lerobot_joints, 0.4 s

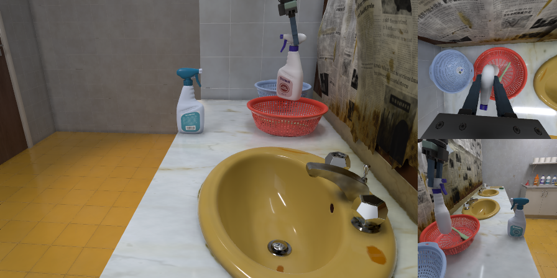R joints -103 89 110 69 95 57 -7, 256 554 1147, 10 27 -96, 62 -77 -16, 25. Torso joints 871. Camera 940 -419 1224, -72 59 -37, 64 77 -1
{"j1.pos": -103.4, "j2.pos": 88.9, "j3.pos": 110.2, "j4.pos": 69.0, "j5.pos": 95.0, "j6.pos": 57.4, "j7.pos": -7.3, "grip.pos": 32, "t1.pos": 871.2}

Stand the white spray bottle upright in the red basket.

{"j1.pos": -102.1, "j2.pos": 85.5, "j3.pos": 110.2, "j4.pos": 64.0, "j5.pos": 94.0, "j6.pos": 55.8, "j7.pos": -3.7, "grip.pos": 0, "t1.pos": 871.3}
